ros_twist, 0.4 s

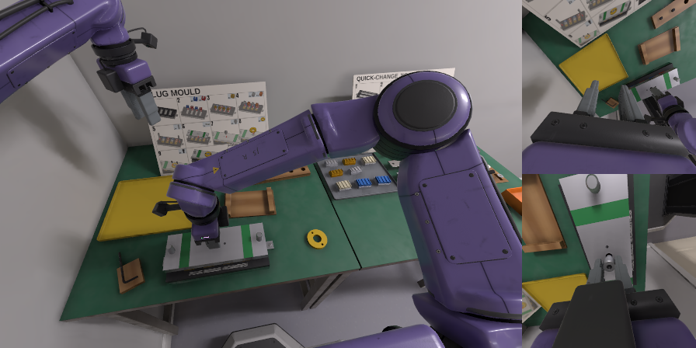R 374 64 99, 0 0 -100, -100 1 0, 23. L 599 180 321, 0 0 -100, -65 -76 0, 38. Base. Camera 128 -13 596, 66 -11 -74, -17 -99 0

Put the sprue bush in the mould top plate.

right_twist: {linear: {x: 0.001, y: 0.000, z: -0.023}, angular: {x: 0.00, y: 0.00, z: 0.00}}
right_gripper: {position: 0.000}
left_twist: {linear: {x: 0.000, y: 0.000, z: 0.000}, angular: {x: 0.00, y: 0.00, z: 0.00}}
left_gripper: {position: 0.038}
cmd_vel: {linear: {x: 0.000, y: 0.000}, angular: {z: 0.000}}
